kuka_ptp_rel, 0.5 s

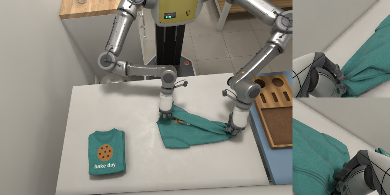R joints 55 41 -65 112 29 -94 92, 659 -128 29, 0 0 -100, 96 -29 0, 0, tips 19 50 132, 26 61 136, 6 57 134, -11 53 132. L joints 77 51 -91 91 53 -44 62, 773 179 33, 0 0 -100, -97 24 0, 0, tips 19 -52 131, 26 -64 136, 6 -61 134, -11 -56 131. Torso joints 650. Base. Camera 1007 -203 938, -45 -3 -89, 9 99 -8

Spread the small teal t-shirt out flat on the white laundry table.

R: GRIP(27.0)
R: SET_thumb({thumb_x -7.5, thumb_y -52.8, thumb_z 21.8})
R: SET_index({index_x 4.0, index_y 34.7, index_z 12.0})
R: SET_middle({middle_x 1.2, middle_y 24.6, middle_z 5.4})
R: SET_ring({ring_x 0.0, ring_y 16.8, ring_z -0.1})
L: GRIP(26.6)
L: SET_thumb({thumb_x -6.8, thumb_y 52.2, thumb_z 21.6})
L: SET_index({index_x 3.0, index_y -31.8, index_z 10.7})
L: SET_middle({middle_x 0.6, middle_y -21.9, middle_z 7.3})
L: SET_ring({ring_x 0.0, ring_y -13.9, ring_z -0.4})
